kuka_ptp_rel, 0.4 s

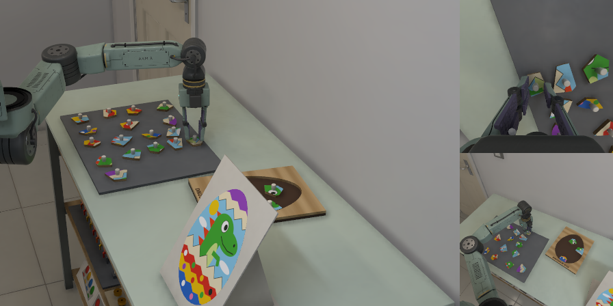R joints -64 98 86 87 -98 -94 82, 757 196 863, 0 0 -100, -97 26 0, 27. Torso joints 610. Base. Camera 126 -1505 1766, 35 81 -47, 92 -39 2

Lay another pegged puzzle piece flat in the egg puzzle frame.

PTP_REL {A1 -0.04, A2 -0.27, A3 0.15, A4 0.09, A5 0.26, A6 0.17, A7 -0.01}
GRIP(0.3)
